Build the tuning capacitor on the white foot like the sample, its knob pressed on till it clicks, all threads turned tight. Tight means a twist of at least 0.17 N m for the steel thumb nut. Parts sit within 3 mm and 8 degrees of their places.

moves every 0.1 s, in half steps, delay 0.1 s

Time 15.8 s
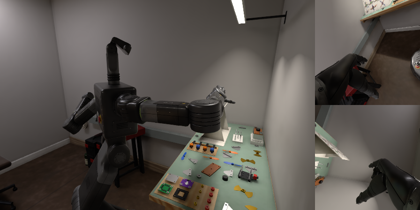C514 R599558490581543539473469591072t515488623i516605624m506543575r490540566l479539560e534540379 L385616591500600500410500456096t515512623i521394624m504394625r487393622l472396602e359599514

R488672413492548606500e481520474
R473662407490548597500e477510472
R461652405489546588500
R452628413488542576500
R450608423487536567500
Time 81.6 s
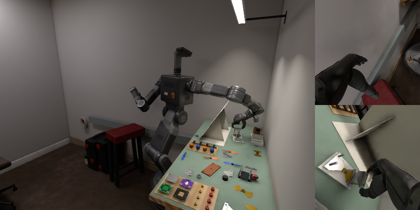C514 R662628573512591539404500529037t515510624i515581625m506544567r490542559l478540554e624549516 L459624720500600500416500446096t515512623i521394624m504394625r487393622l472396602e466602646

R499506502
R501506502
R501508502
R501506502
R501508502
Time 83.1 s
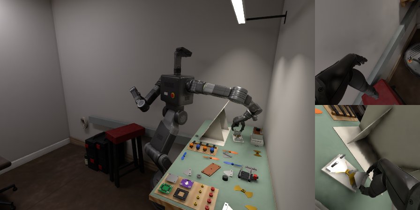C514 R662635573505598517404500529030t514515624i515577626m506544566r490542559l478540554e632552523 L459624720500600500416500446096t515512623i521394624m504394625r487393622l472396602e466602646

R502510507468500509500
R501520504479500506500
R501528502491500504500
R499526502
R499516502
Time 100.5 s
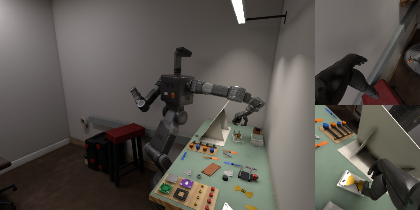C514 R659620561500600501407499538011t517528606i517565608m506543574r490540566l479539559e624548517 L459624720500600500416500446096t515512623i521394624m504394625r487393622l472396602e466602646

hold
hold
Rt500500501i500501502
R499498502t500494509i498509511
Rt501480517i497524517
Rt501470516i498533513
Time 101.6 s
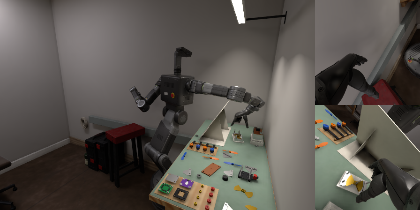C514 R659620561499600500407499538069t515488623i515601625m506543574r490540566l479539559e624548517 L459624720500600500416500446096t515512623i521394624m504394625r487393622l472396602e466602646

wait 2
R509500526503516497500
R521504550508532494500
R534506577513544491500
R543506588516544488500
R550504594517538486500
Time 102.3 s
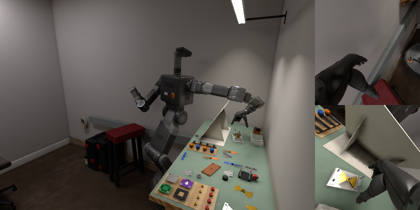C514 R666622575507599508421500561069t515488623i515601625m506543574r490540566l479539559e626549518 L459624720500600500416500446096t515512623i521394624m504394625r487393622l472396602e466602646

R552504594517530486500
R552504592516520488500
R552504592514510487500
R554504595514500487500
R552504594515492486500
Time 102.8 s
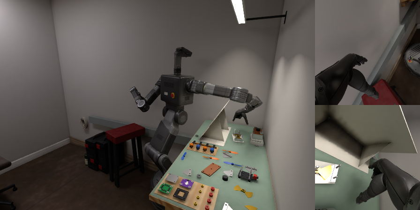C514 R679623597518597519428500569069t515488623i515601625m506543574r490540566l479539559e635552525 L459624720500600500416500447096t515512623i521394624m504394625r487393622l472396602e466602646

R547506595514482487500e553518561
R540506597514474487500e553516568
R531510603514464489500
R518514601511458491500
R501518602510456493500
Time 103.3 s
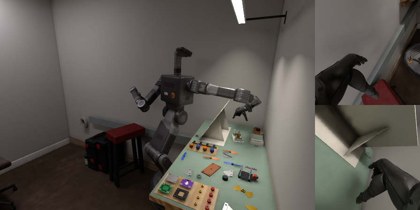C514 R687625621519592534413500549069t515488623i515601625m506543574r490540566l479539559e648558543 L459624720500600500416500446096t515512623i521394624m504394625r487393622l472396602e466602646

R484522599510456495500
R462528593507462496500e527522570
R448530585505468497500e519518558
R436532577502476499500e511516543
R428536569502484501500e507518533
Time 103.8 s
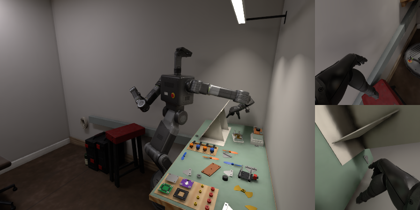C514 R677631640511590542403500524069t515488623i515601625m506543574r490540566l479539559e654563559 L459624720500600500416500447096t515512623i521394624m504394625r487393622l472396602e466602646

R429538558
R434538549500498500500
R451534534
R469528522500502500500
R486518511
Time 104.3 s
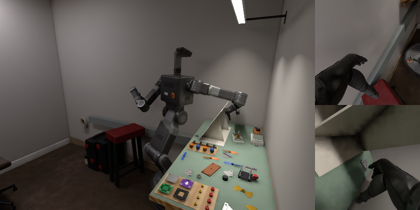C514 R663640650510590542402500522069t515488623i515601625m506543574r490540566l479539559e654567563 L459624720500600500416500446096t515512623i521394624m504394625r487393622l472396602e466602646

R494508505
hold
hold
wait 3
R502500499
hold
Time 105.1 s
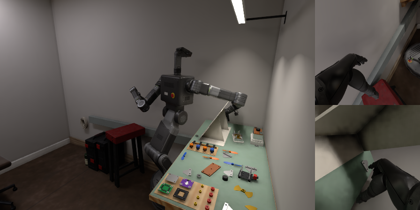C514 R663641650510590543402500522069t515488623i515601625m506543574r490540566l479539559e654568563 L459624720500600500416500446096t515512623i521394624m504394625r487393622l472396602e466602646

hold
hold
R495508503
R490516505
R490522505
R495520503
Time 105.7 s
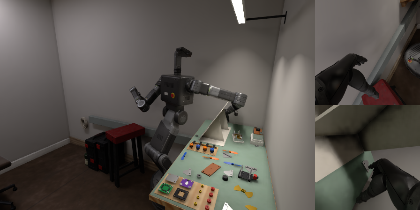C514 R661643650510590543402500522069t515488623i515601625m506543574r490540566l479539559e654569564 L459624720500600500416500446096t515512623i521394624m504394625r487393622l472396602e466602646

R500514500
R504508501
R509502498
R514502496i500505498
R524500488i500505498
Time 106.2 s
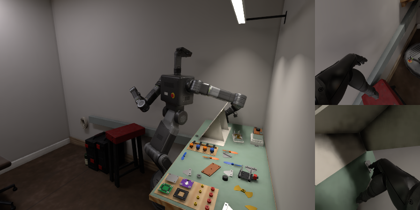C514 R661645650510590543402500522070t515488623i515602625m506543574r490540566l479539559e654570564 L459624720500600500416500446096t515512623i521394624m504394625r487393622l472396602e466602646

R537500481i500506498
R551500473i500506498e502494501
R561500468i500504499e501494502
R569500464500502500500i501500500e503496505
R567500461500506500500i500498501e501500502
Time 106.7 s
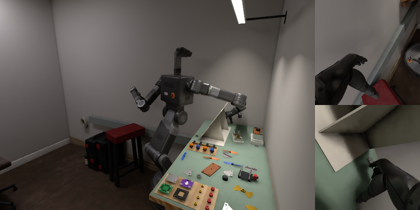C514 R674645644510590543403500522072t515488623i515607623m506543574r490540566l479539559e654570564 L459624720500600500416500447096t515512623i521394624m504394625r487393622l472396602e466602646

R560500459496518501500
R550498456491530504500
R543498454486538504500
R536498456484538506500
R528498460483538508500
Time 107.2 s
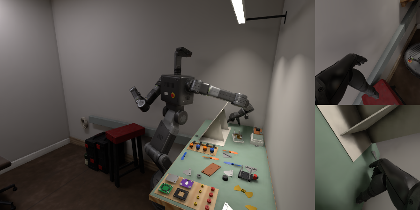C514 R685645634515592535409500541072t515488623i515605624m506543574r490540566l479539559e653569560 L459624720500600500416500447096t515512623i521394624m504394625r487393622l472396602e466602646

R525500464483538510500
R523498465484538512500
R522498467484538512500e500484485
R522498467486538513500e498482485
R520498468486538513500
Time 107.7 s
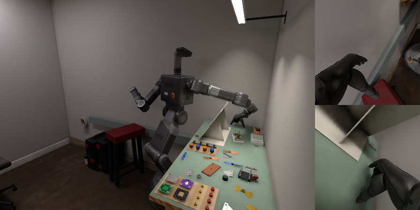C514 R690645624515597517426500567072t515488623i515605624m506543574r490540566l479539559e652566556 L459624720500600500416500446096t515512623i521394624m504394625r487393622l472396602e466602646

R518498468488538513500
R517500470490538514500
R515500471492540514500
R515500471492540512500
R515498471493540510500
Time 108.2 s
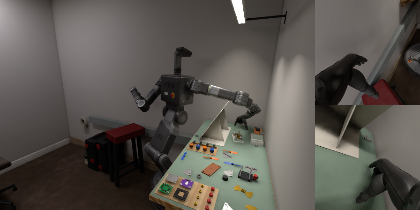C514 R694645616507600505451499587072t515488623i515605624m506543574r490540566l479539559e651564552 L459624720500600500416500446096t515512623i521394624m504394625r487393622l472396602e466602646

R514500475495540511500
R513500477497540510500
R512500479498542508500
R511498482499536504500e487486471
R508498488499528502500e494486479
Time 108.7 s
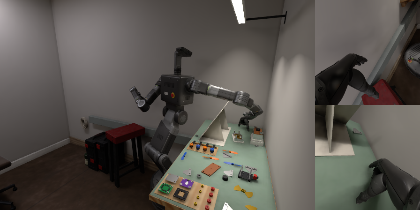C514 R696645609500600500483500598072t515488623i515605624m506543574r490540566l479539559e648563546 L459624720500600500416500446096t515512623i521394624m504394625r487393622l472396602e466602646

R506498495500516500500
hold
R501500502
hold
hold
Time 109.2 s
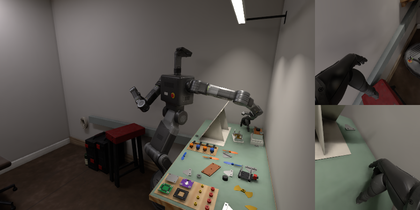C514 R697645608500600500492500600072t515488623i515605624m506543574r490540566l479539559e648561544 L459624720500600500416500446096t515512623i521394624m504394625r487393622l472396602e466602646

R497492512498480499500
R491486522497460495500
R489484536499442489500
R486490542503436484500
R482494547508432481500
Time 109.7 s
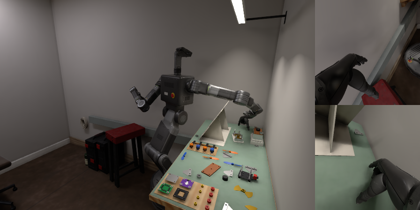C514 R695643613506600501461501592072t515488623i515605624m506543574r490540566l479539559e651562550 L459624720500600500416500446096t515512623i521394624m504394625r487393622l472396602e466602646

R479496550512432479500e512506531
R476498553519432476500e509506526
R474498555524434476500
R471500558527434479500
R468500561528436481500
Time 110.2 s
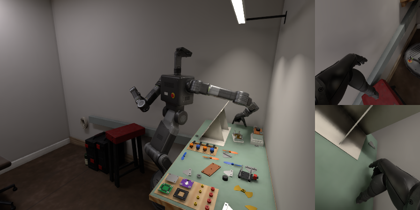C514 R690642626519595524419501558072t515488623i515605624m506543574r490540566l479539559e653565556 L459624720500600500416500446096t515512623i521394624m504394625r487393622l472396602e466602646

R460502565529436486500
R451502569529438487500e506518537
R441502566521450494500
R435502558511466497500
R429502550504484499500
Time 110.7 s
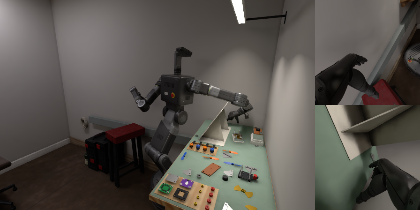C514 R678643642510587548402502518072t515488623i515605624m506543574r490540566l479539559e654569564 L459624720500600500415500447096t515512623i521394624m504394625r487393622l472396602e466602646

R429504544
R437502536e501496496
R445502530e502498501
R457500525
R467502520
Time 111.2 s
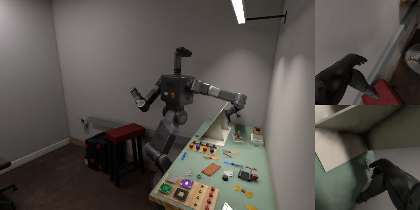C514 R663643650510587549401502516071t515488623i515605624m506543574r490540566l479539559e654570563 L459624720500600500416500446096t515512623i521394624m504394625r487393622l472396602e466602646

R480506513
R487512509
R494516505
R499518502
hold
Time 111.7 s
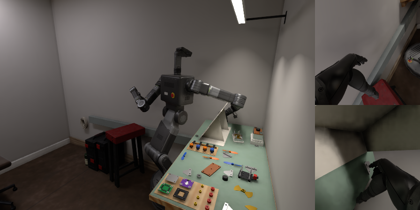C514 R659646652509587549401502516072t515488623i515605624m506543574r490540566l479539559e653572564 L459624720500600500416500446096t515512623i521394624m504394625r487393622l472396602e466602646

R502506501
hold
hold
R504500499
R509502498
R512502495
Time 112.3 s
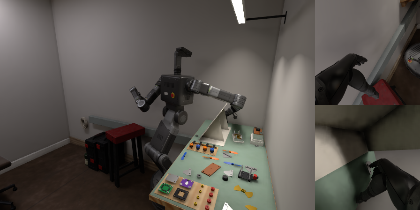C514 R660647652510587549401502516072t515488623i515606624m506543574r490540566l479539559e653572564 L459624720500600500416500446096t515512623i521394624m504394625r487393622l472396602e466602646

R514502494
R517500492500498500500i501500500
R519500491
R524500490
R529500486
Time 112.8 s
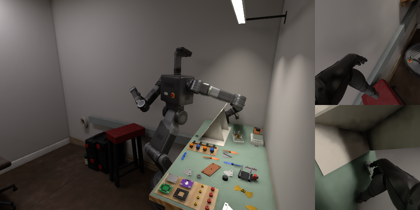C514 R664647650509587549401502515072t515488623i515607623m506543574r490540566l479539559e653572564 L459624720500600500416500446096t515512623i521394624m504394625r487393622l472396602e466602646

R539500482i501499501
R542500479e503494503
R546500478i500498501
R546500478
R541500481
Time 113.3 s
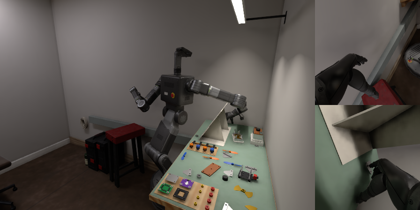C514 R673647645509587549401501515072t515488623i515606624m506543574r490540566l479539559e653572565 L459624720500600500416500446096t515512623i521394624m504394625r487393622l472396602e466602646

R534502483
R522500490
R511500497
hold
hold
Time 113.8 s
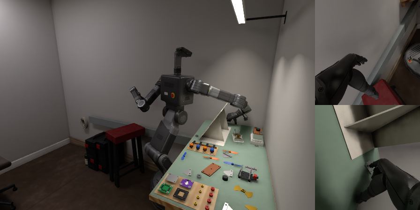C514 R678647642509587549401502515072t515488623i515606624m506543574r490540566l479539559e654572566 L459624720500600500416500446096t515512623i521394624m504394625r487393622l472396602e466602646

hold
hold
R508500494t500505502i500495502
R514500487498502499500t500511502i500489502
R523500479498506501500t500511501i500495501
R526500476496508501500t500512500i501503499
